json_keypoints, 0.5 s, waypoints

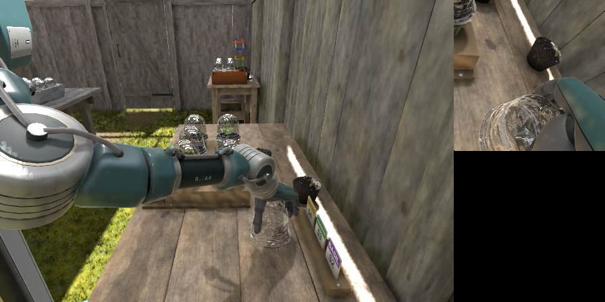R 583 -250 51, 1 1 -100, 91 42 2, 84, tips 15 -4 124, 21 96 125, 4 94 125, -12 89 122, -28 91 108. Base. Camera 312 -680 470, 31 85 -43, 94 -35 -1
{"arm": {"points": [581.9, -251.5, 171.5, 536.1, -271.5, 50.6, 630.6, -228.1, 52.3], "thumb": [15.2, -3.9, 124.1], "index": [21.3, 95.7, 124.8], "middle": [4.1, 94.3, 124.8], "ring": [-12.4, 89.3, 121.6], "little": [-28.0, 91.4, 108.4]}, "base": [0.0, 0.0, 0.000]}

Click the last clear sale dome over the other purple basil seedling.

{"arm": {"points": [582.2, -216.8, 308.1, 543.1, -233.5, 187.5, 623.9, -196.5, 188.9], "thumb": [15.1, 0.9, 124.8], "index": [21.2, 93.5, 125.1], "middle": [4.1, 93.2, 125.0], "ring": [-12.4, 89.1, 121.6], "little": [-27.9, 91.4, 108.9]}, "base": [0.1, 0.1, 0.000]}
